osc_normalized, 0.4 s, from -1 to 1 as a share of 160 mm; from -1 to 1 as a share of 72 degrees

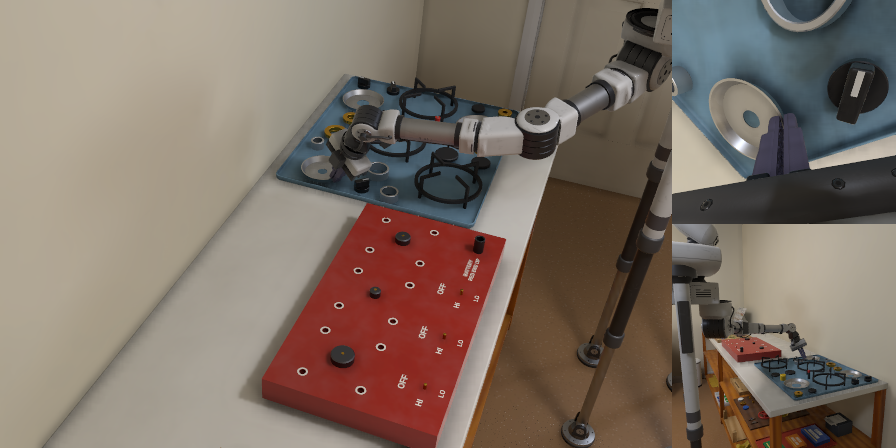R 866 315 23, 39 -23 -89, -77 45 -46, 3. Base. Camera 316 1848 1164, 26 -74 -62, -93 -36 4

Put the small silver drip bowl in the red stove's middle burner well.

[-0.017, 0.023, 0.127, 0.000, 0.000, 0.020, 1.00, 0.000, 0.000, 0.000]
